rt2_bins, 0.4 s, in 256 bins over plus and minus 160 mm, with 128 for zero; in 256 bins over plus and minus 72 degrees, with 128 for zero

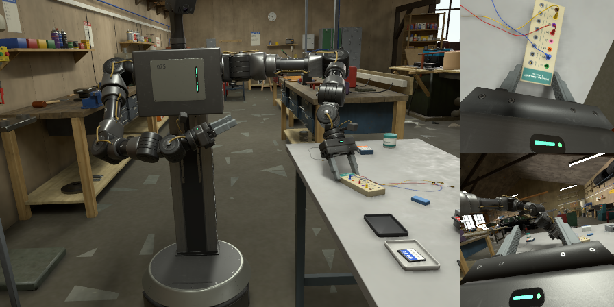R 473 210 198, -17 91 37, 98 18 1, 70. L 531 576 19, 54 17 -82, 31 -95 0, 60. Camera 1648 224 420, -96 -2 -27, 0 100 -4

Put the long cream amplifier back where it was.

0 128 128 128 128 128 128 93 128 128 128 128 128 128 66
